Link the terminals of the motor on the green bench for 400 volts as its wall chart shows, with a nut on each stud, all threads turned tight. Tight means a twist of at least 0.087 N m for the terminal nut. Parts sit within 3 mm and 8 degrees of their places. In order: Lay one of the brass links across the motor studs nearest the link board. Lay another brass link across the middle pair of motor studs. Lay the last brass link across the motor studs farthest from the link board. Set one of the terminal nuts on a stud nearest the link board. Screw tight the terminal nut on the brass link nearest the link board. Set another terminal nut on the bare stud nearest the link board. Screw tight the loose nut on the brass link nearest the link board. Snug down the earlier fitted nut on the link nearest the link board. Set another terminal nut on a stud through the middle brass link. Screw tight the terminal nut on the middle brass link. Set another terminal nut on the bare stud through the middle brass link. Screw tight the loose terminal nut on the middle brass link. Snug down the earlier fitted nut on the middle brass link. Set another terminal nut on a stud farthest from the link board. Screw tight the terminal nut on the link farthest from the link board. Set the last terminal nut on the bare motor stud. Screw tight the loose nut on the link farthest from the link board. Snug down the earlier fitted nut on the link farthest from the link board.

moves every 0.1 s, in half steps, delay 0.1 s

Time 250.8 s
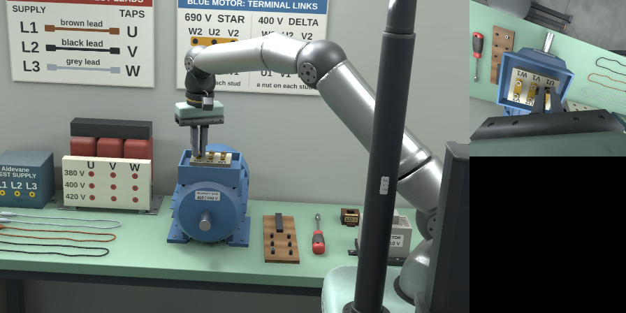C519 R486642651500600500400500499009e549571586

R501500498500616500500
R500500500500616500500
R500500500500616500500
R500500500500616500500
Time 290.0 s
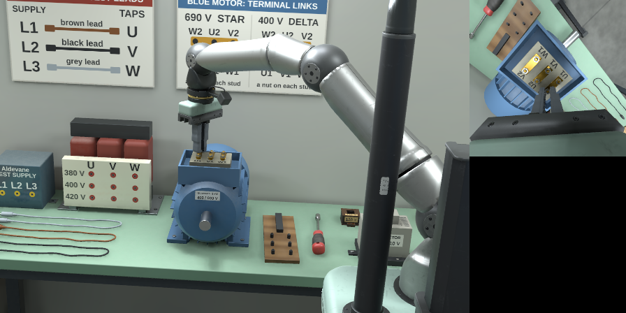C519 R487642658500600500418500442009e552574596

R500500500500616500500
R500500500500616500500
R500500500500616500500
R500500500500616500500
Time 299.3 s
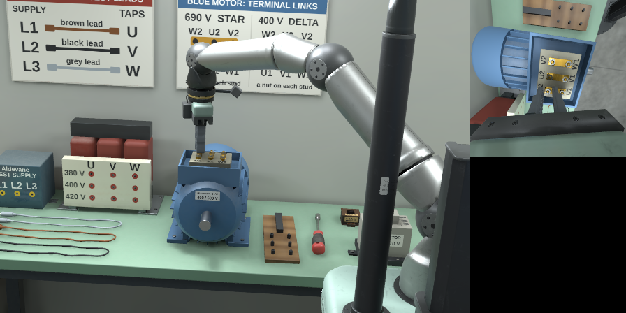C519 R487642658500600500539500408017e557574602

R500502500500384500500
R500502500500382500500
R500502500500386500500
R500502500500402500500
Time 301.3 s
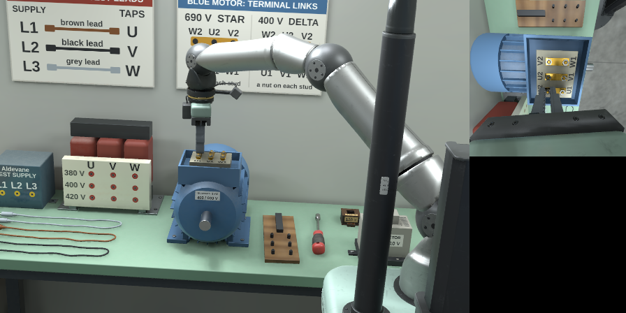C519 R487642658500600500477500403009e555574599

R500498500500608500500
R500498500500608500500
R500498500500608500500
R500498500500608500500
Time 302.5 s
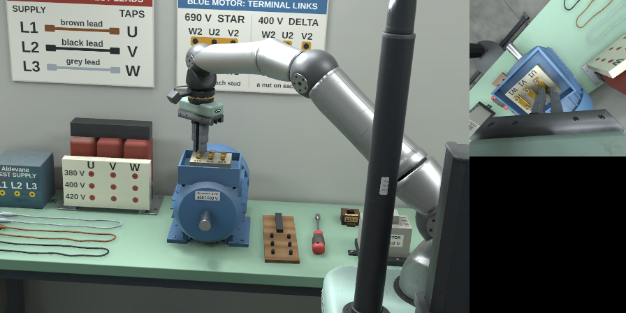C519 R487643658500600500430500571009e547576591

R500498500502546501500
R500498500502542501500
R500498500500538500500
R500498500500534500500
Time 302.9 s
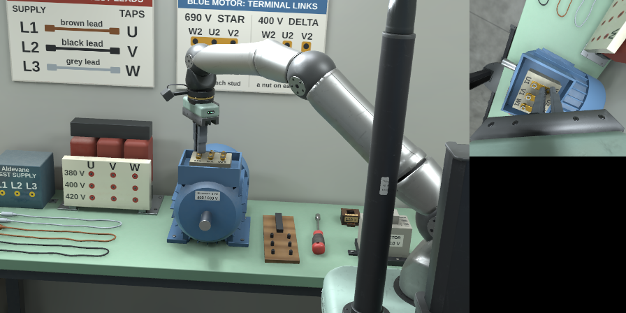C519 R487643658500600500461500592009e546576590

R500498500500528500500
R502498501500516500500
R502498501500506500500
hold
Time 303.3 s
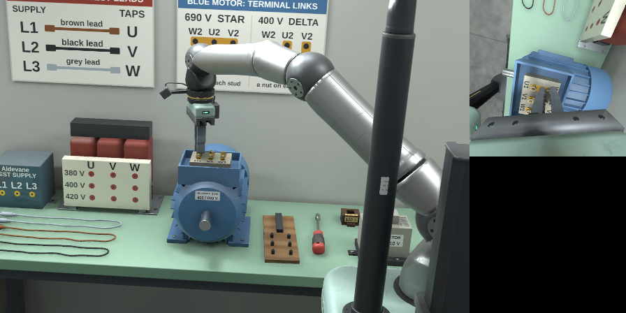C519 R487643658500600500473500596010e545576589

hold
R500498500500502500510
R500498500500502500507
hold
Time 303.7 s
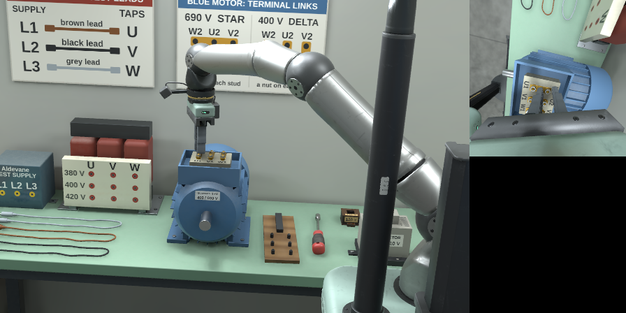C519 R487642658500600500474500596017e545576590

hold
hold
hold
R500488492500490500500
R499476481500476500500
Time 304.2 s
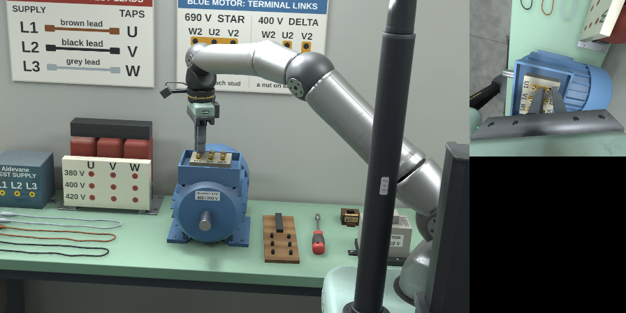C519 R487641657500600500471500596017e546576589

R498484470500462500500
R498500464500456500500
R500512473500470500500
R501514488
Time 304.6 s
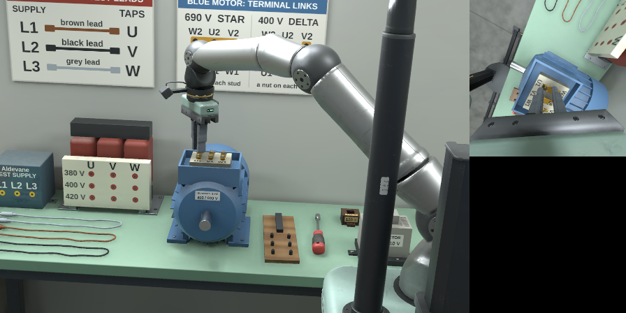C519 R487640651500600500446500584017e548571585

R499512498500498500500
R498506499
R500504500
R500504500500500500483
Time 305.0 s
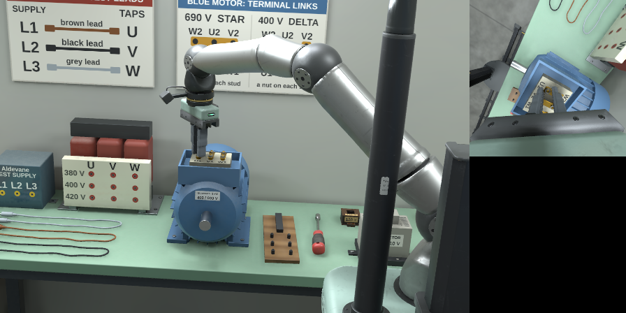C519 R487642651500600500445500584017e548571585

hold
hold
hold
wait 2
R500500500500516500500
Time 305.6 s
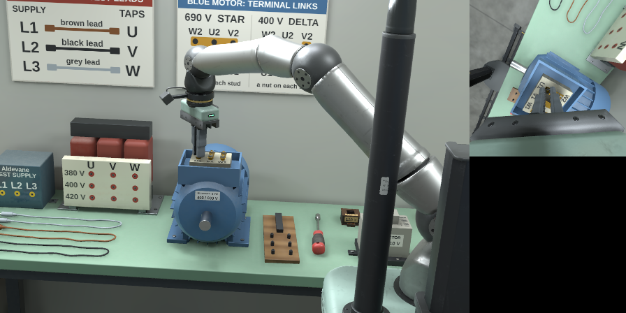C519 R487642651500600500447500585009e548571585

R500500500500532500500
R500500500500536500500
R500500500500538500500
R502500501500536500500
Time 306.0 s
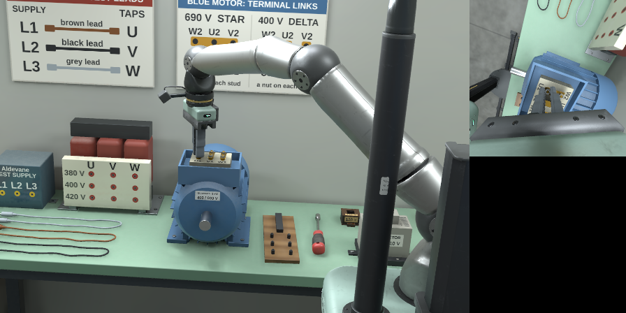C519 R486642651500600500471500596010e547572584

R502500501500532500500
R500500500500528500500
R500500500500520500500
R500500500500510500500
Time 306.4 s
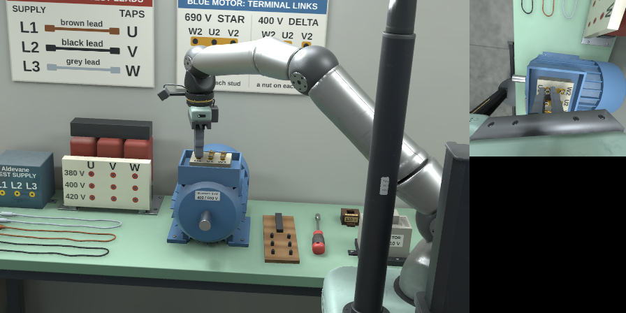C519 R486642651500600500488500599010e546572583

R500500500500504500500
hold
hold
R500500500500500500510
R500500500500500500507
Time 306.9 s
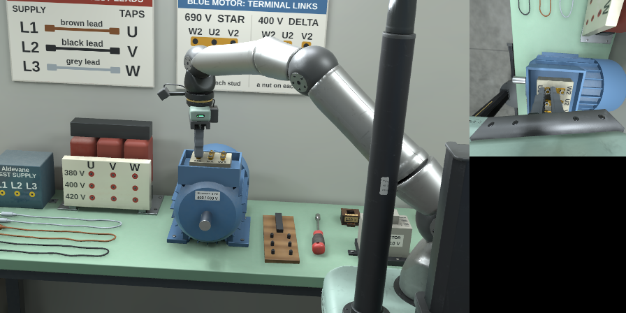C519 R486642651500600500489500599012e546572583

hold
hold
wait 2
R500476500501494498500
R502452499501482496540
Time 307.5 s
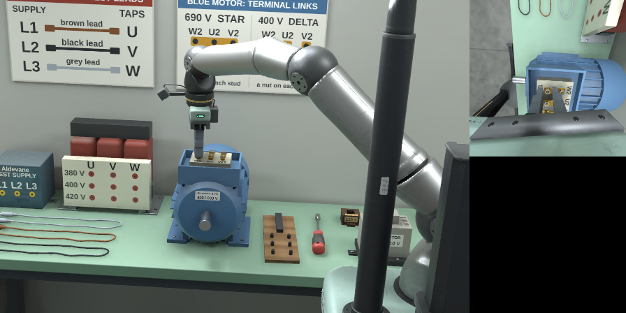C519 R487642651501600500489500599017e546572583

R509432492503450488540
R517422486508416479540e505486483
R528426477513402477513
R538438470517400478500
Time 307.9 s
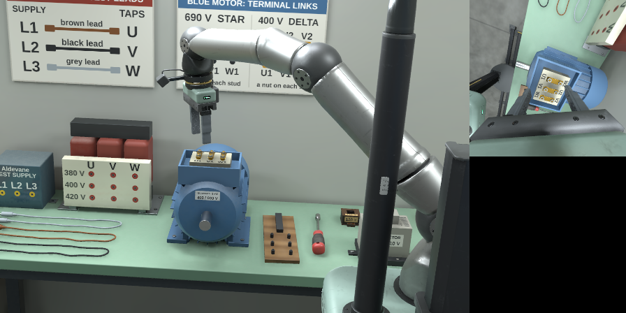C519 R489626648510599507445499583070e549567579

R546450465522398482500
R549460460525398486500
R553468455523406492500
R552474457520418496500
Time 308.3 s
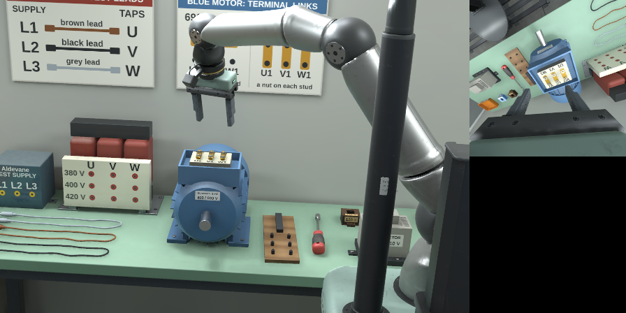C519 R501615639503594535401499512070e570549563

R542482464515440498500
R528490475509464498500
R514496489504484499500
R505500497
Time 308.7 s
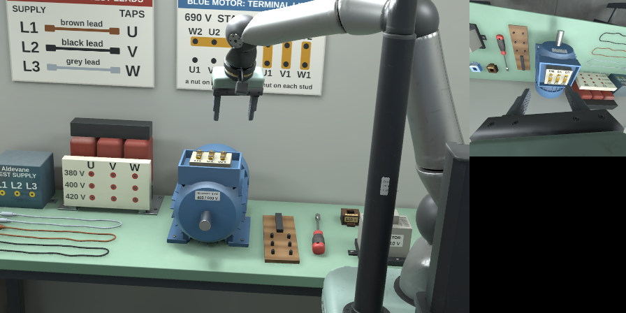C519 R508612633492591542402500480070e586542559

hold
hold
hold
hold
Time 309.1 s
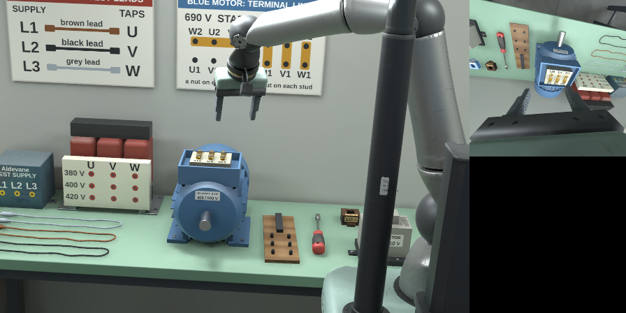C519 R508612633492590542402500480070e586542559

hold
hold
hold
hold
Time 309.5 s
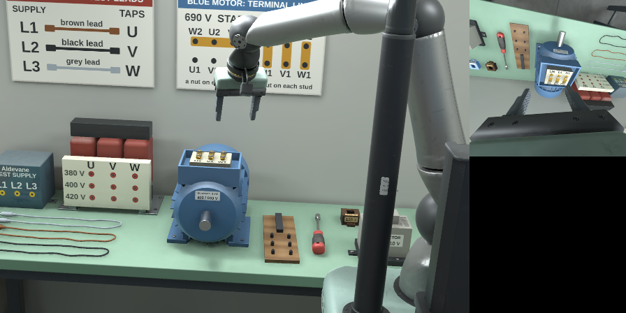C519 R508612633492590542402500480070e586542559

hold
hold
hold
hold
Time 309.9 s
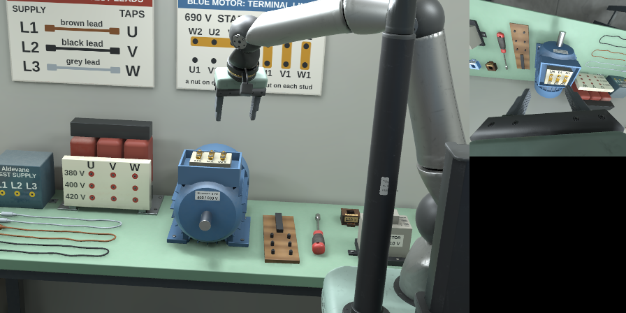C519 R508612633492590542402500480070e586542559

done
